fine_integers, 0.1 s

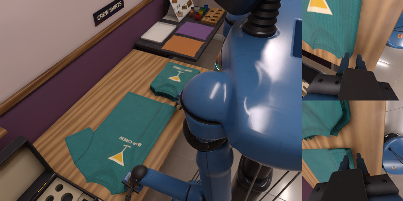R 359 -410 48, 36 -2 -93, -93 4 -36, 24. L 381 209 47, 36 -1 -93, -93 4 -36, 23. Base. Camera 30 598 1144, 33 -63 -70, -90 -44 -3
35920,-41010,4810,-19805,20684,-3836,2445,38073,20939,4728,-19798,20698,-3803,2349,0,0,0

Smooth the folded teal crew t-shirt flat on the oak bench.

35770,-41010,5909,-20144,21032,-3284,2445,37924,20939,5826,-20137,21046,-3251,2349,-1,0,0
